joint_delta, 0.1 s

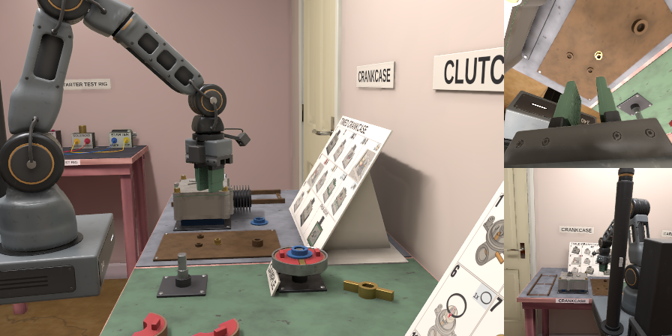R joints -12 8 124 0 47 -30, 405 74 131, 0 0 -100, 66 -75 0, 25. Torso joints 507. Base. Camera 315 -974 354, 17 97 -17, 98 -18 -2

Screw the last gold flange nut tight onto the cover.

R526545504500451359500 B500500500
